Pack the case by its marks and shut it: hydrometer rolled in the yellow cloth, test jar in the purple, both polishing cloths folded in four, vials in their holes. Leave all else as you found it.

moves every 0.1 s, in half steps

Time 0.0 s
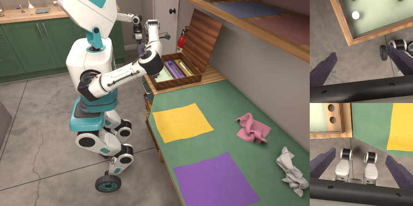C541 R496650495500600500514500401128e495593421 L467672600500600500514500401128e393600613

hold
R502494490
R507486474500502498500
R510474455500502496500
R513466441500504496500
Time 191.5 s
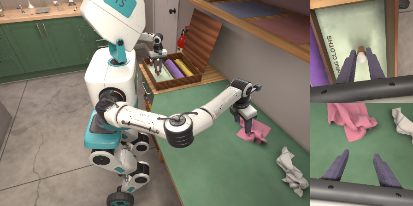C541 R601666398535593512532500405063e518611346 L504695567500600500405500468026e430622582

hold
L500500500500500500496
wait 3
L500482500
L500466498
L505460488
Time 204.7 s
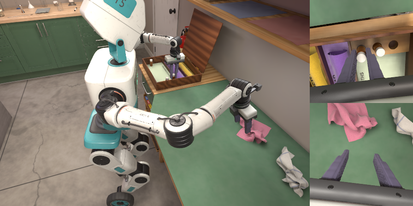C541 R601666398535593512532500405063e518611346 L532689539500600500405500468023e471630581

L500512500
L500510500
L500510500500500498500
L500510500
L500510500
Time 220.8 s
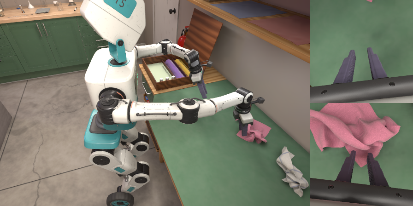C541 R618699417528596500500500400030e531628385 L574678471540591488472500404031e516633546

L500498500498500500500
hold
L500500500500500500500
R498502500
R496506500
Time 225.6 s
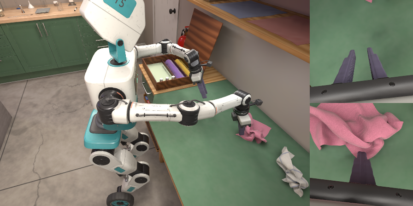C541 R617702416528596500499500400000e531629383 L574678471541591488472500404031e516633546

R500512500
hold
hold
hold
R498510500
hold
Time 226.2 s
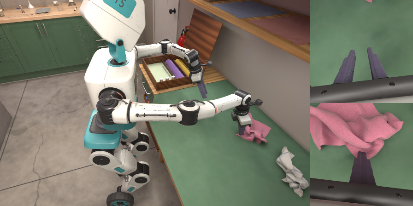C541 R617702416528596500499500400000e531629384 L574678471541591488472500404031e516633546

hold
R496496496
R492488492
R490482490
R490480490
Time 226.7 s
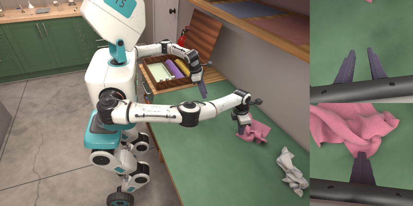C541 R615699415527596500499500400000e531627380 L574678471541591488472500404031e516633546

R494486494
R498494498
hold
hold
R502506504
R506512508
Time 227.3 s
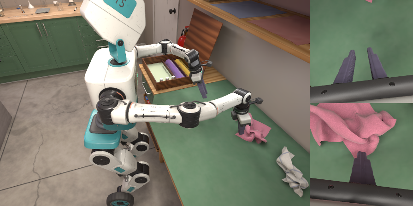C541 R615698414527596500499500400000e531626378 L574678471541591488472500404031e516633546

R506514510
R506512508
R502508506
hold
hold
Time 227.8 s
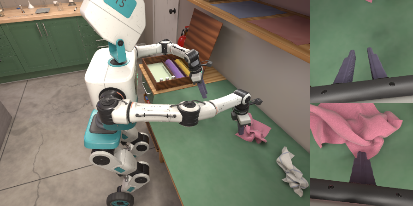C541 R616701416527596500499500400000e531628382 L574678471541591488472500404031e516633546

hold
hold
R502506500
R502510498
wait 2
R500504500
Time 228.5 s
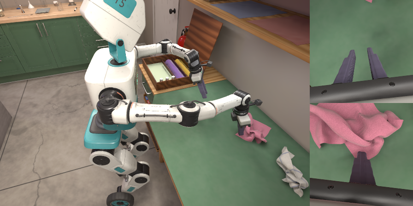C541 R616702416527596500499500400000e531628382 L574678471541591488472500404031e516633546

R498504498
R494506494500498502500
R487508487500498506500
R479508479500500510500
R471510475499500512500
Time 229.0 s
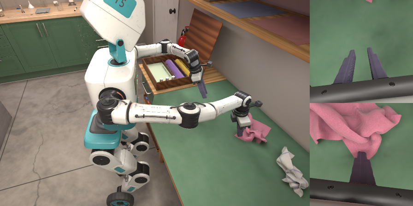C541 R613702414524597501500501400000e531628379 L574678471541591488472500404031e516633546

R467512472499500514500
R464514468499500516500
R464514468499500516500
R462512466499500518500
R460514466499500518500
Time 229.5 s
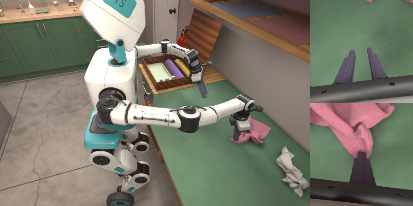C541 R605702407512599501500501400000e530628373 L574678471541591488472500404031e516633546

R462512466499500516500
R465512470497500516500
R469510473499500514500
R475510479498500510500
R481510483498500508500
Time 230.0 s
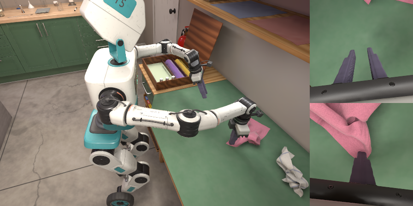C541 R598702401502600501500501400000e529628369 L574678471541591488472500404031e516633546

hold
hold
hold
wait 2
R500490500498506502500
R500482500496514504510
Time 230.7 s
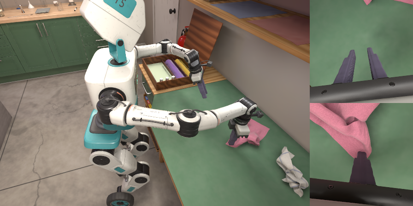C541 R598702400500600500498500400000e529627369 L574678471541591488472500404031e516633546

R500484504496520502507
R498492504498524502510
R500496504500526500500
R500498504500528500516
R498500502500528500500
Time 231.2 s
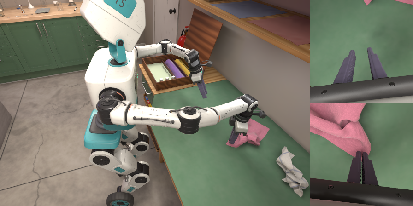C541 R598699401499600499475499403004e530626371 L574678471541591488472500404031e516633546

R496500502500530500518
R498500502500530500500
R498500504500528500506
R496502504500528500500
R496500504500530500504
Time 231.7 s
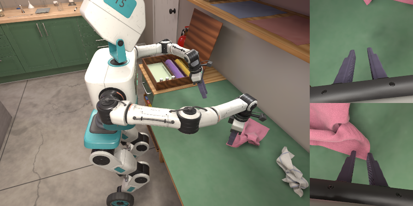C541 R597700402499600499452499412028e530626371 L574678471541591488472500404031e516633546

R498500502500526500500
R498500504500520500500
R500500502500516500500
R500500502500512500500
hold
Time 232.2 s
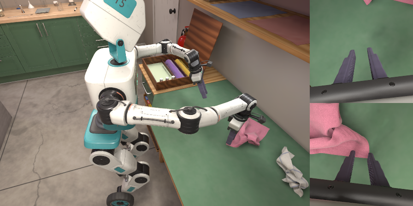C541 R597699403499600499434499425032e530626371 L574678471541591488472500404031e516633546

R500500500500502500503
hold
hold
hold
hold
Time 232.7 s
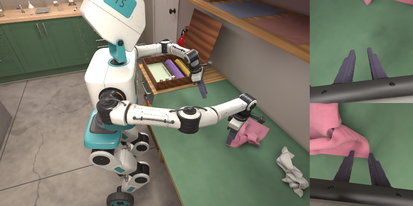C541 R597699403499600499433499425035e530626371 L574678471541591488472500404031e516633546

hold
hold
R502506502500498498500
R504510504
R504512506
R504510506500500498500
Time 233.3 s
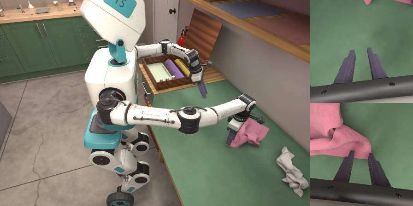C541 R597701404499600499434499425035e530627372 L574678471541591488472500404031e516633546

hold
R502502500
hold
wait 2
R500502500
hold
